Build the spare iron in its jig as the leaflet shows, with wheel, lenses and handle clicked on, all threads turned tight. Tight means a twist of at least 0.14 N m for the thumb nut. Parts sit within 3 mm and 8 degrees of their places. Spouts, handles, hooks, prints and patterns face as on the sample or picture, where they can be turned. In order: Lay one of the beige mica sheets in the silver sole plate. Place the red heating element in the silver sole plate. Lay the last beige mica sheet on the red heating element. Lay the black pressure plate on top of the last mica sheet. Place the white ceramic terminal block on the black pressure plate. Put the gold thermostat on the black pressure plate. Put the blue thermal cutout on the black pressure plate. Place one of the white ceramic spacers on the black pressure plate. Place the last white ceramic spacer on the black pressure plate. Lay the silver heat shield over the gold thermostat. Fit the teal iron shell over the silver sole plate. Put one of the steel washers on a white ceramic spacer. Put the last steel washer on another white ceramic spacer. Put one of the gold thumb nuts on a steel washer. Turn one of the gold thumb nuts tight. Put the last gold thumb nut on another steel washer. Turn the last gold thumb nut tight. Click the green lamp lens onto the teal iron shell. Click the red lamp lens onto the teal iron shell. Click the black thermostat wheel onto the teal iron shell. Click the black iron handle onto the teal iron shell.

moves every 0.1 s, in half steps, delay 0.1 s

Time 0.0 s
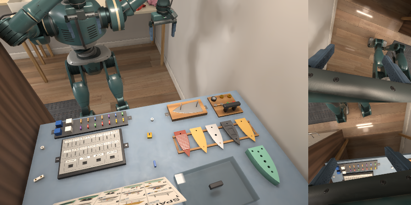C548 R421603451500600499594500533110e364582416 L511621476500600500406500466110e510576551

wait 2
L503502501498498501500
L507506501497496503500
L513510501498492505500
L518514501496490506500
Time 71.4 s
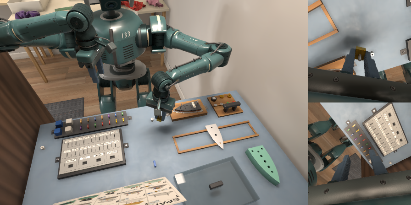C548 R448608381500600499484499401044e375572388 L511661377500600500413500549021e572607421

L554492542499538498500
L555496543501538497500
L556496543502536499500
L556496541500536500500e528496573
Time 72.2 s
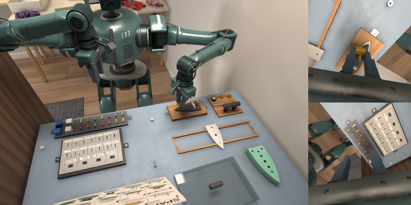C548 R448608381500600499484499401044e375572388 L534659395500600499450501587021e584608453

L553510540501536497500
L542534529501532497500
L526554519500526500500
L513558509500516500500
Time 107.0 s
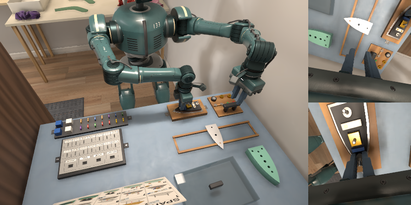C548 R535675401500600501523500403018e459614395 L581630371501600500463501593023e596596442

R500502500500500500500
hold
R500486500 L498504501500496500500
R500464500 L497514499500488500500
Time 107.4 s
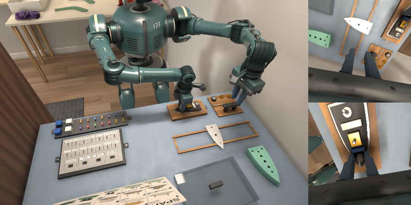C548 R535673401501600500523500403023e459613395 L580631371501600500461501592023e596596442

R500436500 L497524497500478500540
R496412502 L495532498500470500540
R482402504 L493536499500464500540
R459408507 L490538498500462500540
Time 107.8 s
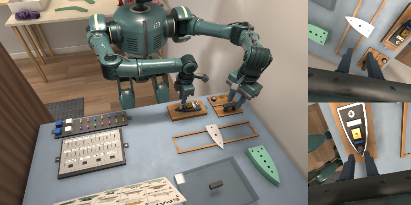C548 R532654401501600500523500403023e457604394 L579638370501600499440501580046e597599442

R436434514 L489538496501464502500
R413468522 L492540497501464502500
R415496521 L492540497500464500500
R435512516 L492540497502464499500
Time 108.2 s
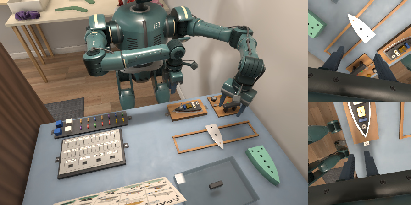C548 R516647405501600500523500403023e442599390 L577646370501600500422501563072e597603441

R463516510501500502500 L492538497500462500500
R484510503 L492538497500462500500
L492538497500464500500e498512496
L492540497501464502500e498512495
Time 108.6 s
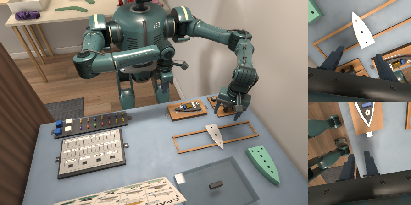C548 R511649406500600500523500403023e437600389 L575656369501600500406501535072e597606441

L492540497501464502500e499514498
L493540499500464500500e500516496
L490538498500464500500e498516496
L492538497500462500500e498514495
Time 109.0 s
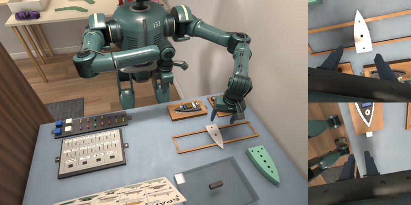C548 R511649406500600500523500403023e437601389 L574664369500600500401500511072e597610440

L492536497500462500500
L492536497500464500500
L493534499501470502500
L495528498501476502500
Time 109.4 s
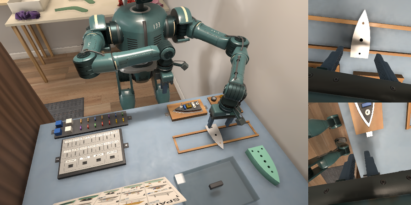C548 R511649406500600500523500403023e437601389 L572673368500600500402500482072e596613439

L497516499500486500500
hold
hold
L500500500500500500500
hold
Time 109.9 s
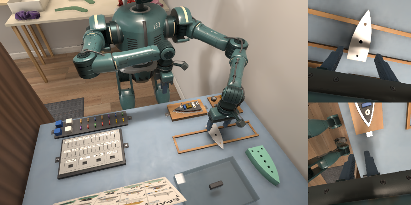C548 R511649406500600500523500403023e437601389 L572674368500600500403500478072e595614439

L499508498
L501520497499498498500
L501532497
L500536500
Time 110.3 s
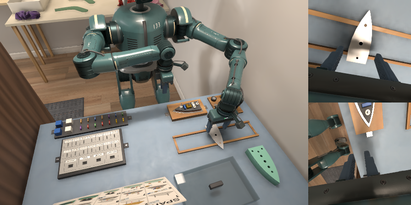C548 R511649406500600500523500403023e437601389 L572678367501600500403501477072e595616438

L500532500
L502522499
L500512500
L498506501
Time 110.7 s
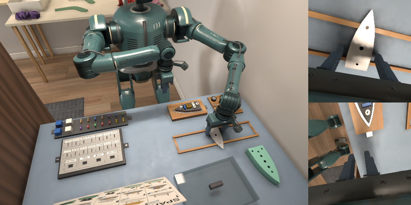C548 R511649406500600500523500403023e437601389 L572683367501600500403501477072e594619438

hold
hold
L500500500500500500493
hold
L500500500500500500493
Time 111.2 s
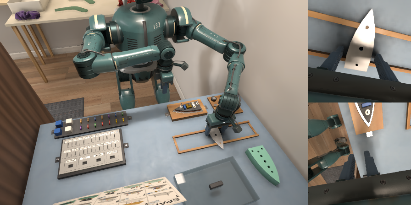C548 R511649406500600500523500403023e437601389 L572684368501600500403501477065e594619438

L500500500500500500493
L500500500500500500493
L500500500500500500493
hold
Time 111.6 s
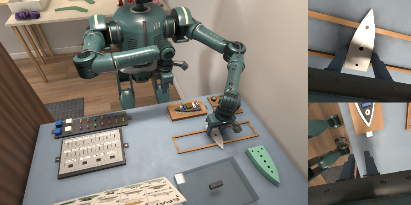C548 R511649406500600500523500403023e437601389 L572684368501600500403501477056e594619438

L500500500500500500493
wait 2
L500486500
L500470500
L500454500
L500446500
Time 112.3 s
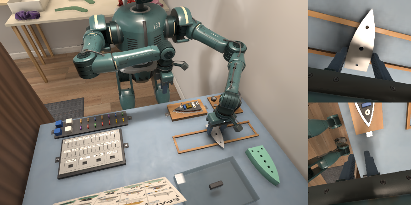C548 R511649406500600500523500403023e437601389 L572678368501600500403501477055e595616439

L502452499e502472499
Re503492501 L502468499
L500484500
hold
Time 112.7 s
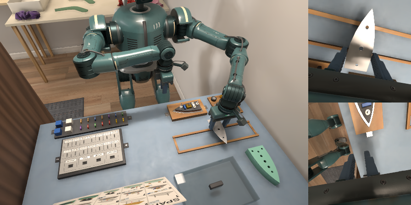C548 R511649406500600500523500403023e437600389 L572670367501600500403501477055e595612439

R500502500
L500500500
B500499500
B502496500
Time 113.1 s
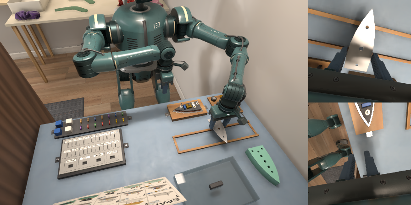C548 R511649406500600500523500403023e437600389 L572670367501600500403501477055e595612439

B506489500
B509481500
B512475500
B514471501
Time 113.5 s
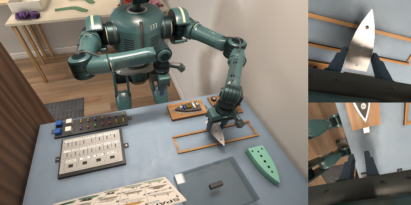C548 R503649400500600500523500403023e431600384 L564670361501600500403501477055e589612433

B515469501
B515469500
B514471500
B512476501
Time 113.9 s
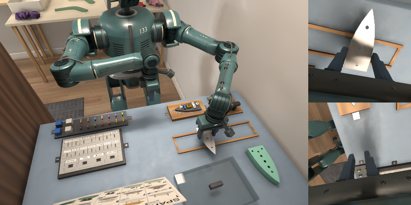C548 R493649391500600500523500403023e419600374 L554670353501600500403501477055e577612424

B509482501
B505489500
hold
hold
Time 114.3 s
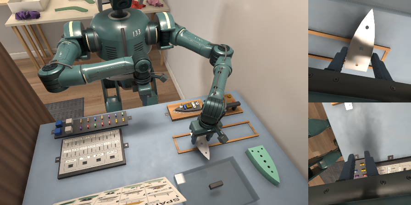C548 R488649387500600500523500403023e414600370 L549670349501600500403501477055e572612420

hold
hold
hold
L498490501500510500500
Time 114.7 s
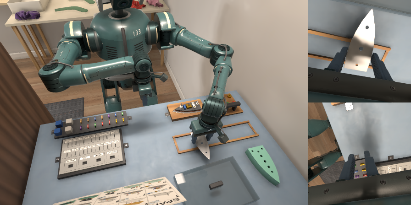C548 R489649387500600500523500403023e415600371 L549670349501600500403501478055e573612420

L498480505500520500500
L497474519500528500500
L498474534500532500500
L499480542500536500500
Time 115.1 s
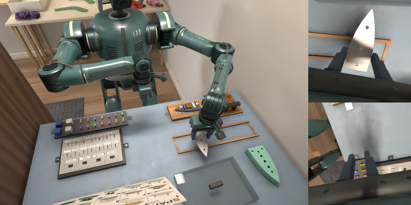C548 R489649387500600500523500403023e415600371 L549665353501600500400501496055e575610423

L501488546500538500500
L500494548500536500500
L500498548500536500500
L500500548500536500500
